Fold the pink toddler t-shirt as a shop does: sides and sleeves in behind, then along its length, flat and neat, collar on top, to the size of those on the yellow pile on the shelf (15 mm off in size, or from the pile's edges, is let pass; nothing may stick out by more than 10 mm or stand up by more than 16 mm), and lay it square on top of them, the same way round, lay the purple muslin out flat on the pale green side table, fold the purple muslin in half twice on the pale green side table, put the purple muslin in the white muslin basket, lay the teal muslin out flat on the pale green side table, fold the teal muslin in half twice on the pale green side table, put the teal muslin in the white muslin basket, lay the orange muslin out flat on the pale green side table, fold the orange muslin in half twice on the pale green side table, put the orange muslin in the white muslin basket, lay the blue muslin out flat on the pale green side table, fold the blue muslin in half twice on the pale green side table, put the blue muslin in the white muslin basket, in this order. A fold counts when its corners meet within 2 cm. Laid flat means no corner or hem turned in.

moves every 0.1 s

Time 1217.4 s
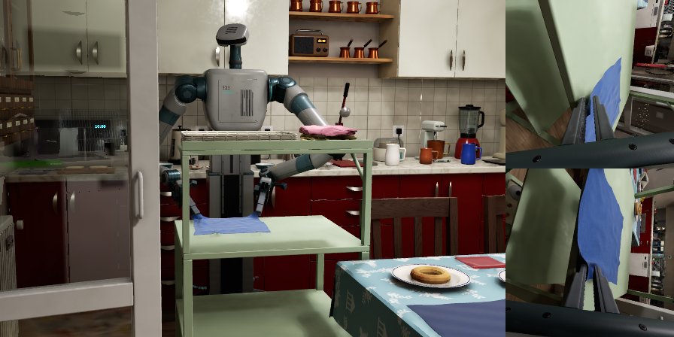C507 R443621837551551430511416447014e362573954 L507621850482550415511416447013e591550884

hold
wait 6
R497499507e501498508 L501499507501500499500
R494498512e502496516 L502499514
R491498517e503494522 L502498520
R490497519e503494523 L502497522
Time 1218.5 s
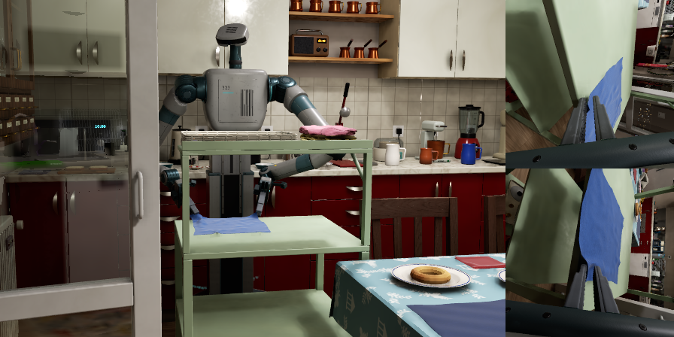C507 R442621840551551430511416447014e363572958 L507621853483552416511416446014e591551885

R491495518501500500500e501494520 L502494520501500500500
R493492516502499500500e500494517 L502492517
R495489514e500494514 L502489515502500500500
R496489514502499500500e500494514 L502489515
R497488514502499500500e500494513 L502488515502500501500
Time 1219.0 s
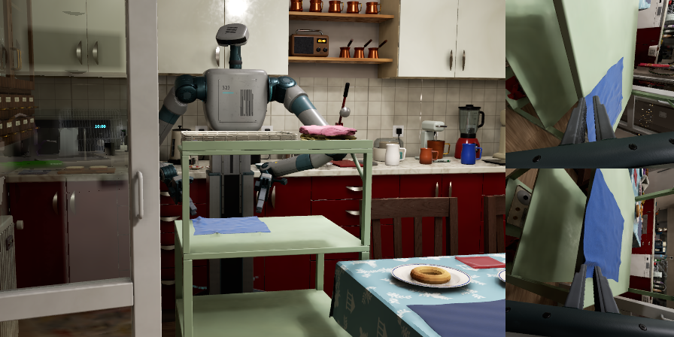C507 R439618846551552432511417445014e363570965 L508618860483553417511417445014e593552887

R497489514e500494513 L501489515
R498492510e500496509 L501491511
Re500498505
L500497502500500500500
L500499501
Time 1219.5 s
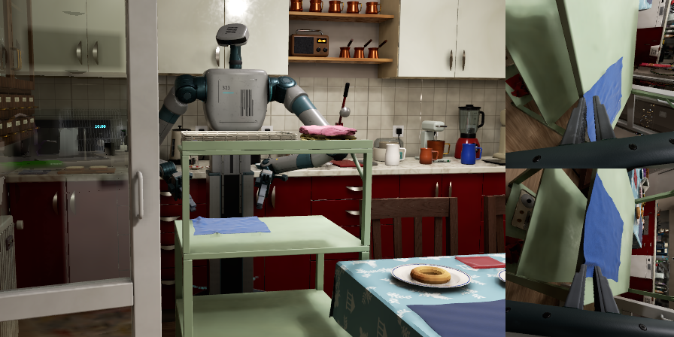C507 R438615849552553433512418444014e363568969 L508615864482554418511418444014e594552888

hold
hold
hold
R500499501
hold
hold
hold
R500499501
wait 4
R502496490506503499494 L501496490504497503494
R504494479511506497500 L502493479509494507500
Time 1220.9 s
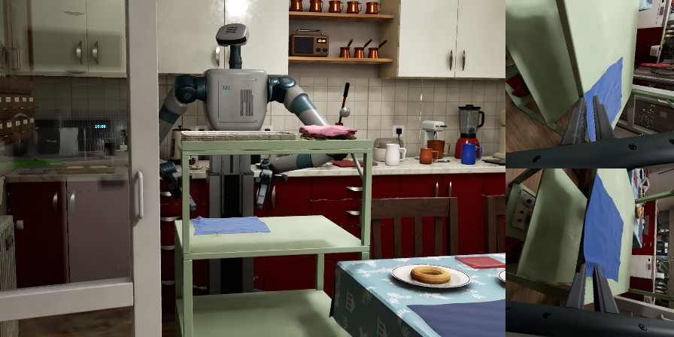C507 R438615849551554433511419443006e363568968 L508615863482555418512419443006e594551888

R506491469515509496497 L503491469512491510497
R507491467516510496500 L504491465513490511500
R507490466517511496500 L504490465513490511500
R507490467517511496500 L504489466513490511500
R507490467517511496500 L504489466514490511500
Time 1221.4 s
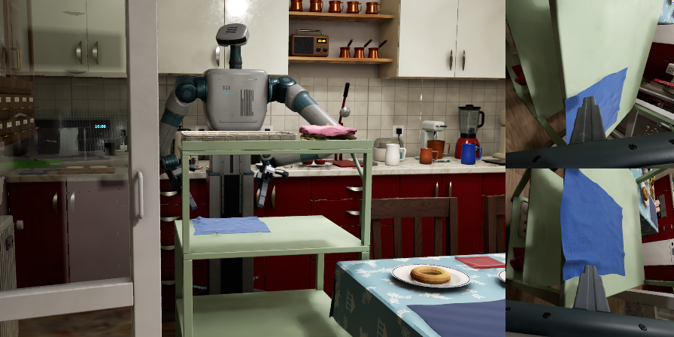C507 R440612836546565440498433426000e375581953 L509611850484566426531432433000e599541883

R507491466517511496500 L503490466514489512500
R507493464518511496500 L502493463514489512500
R508496461518511496500 L502497461514489512500
R508499460519511496500e530512432 L502499459515489512500
R508500460519512495500 L501500458515489513500
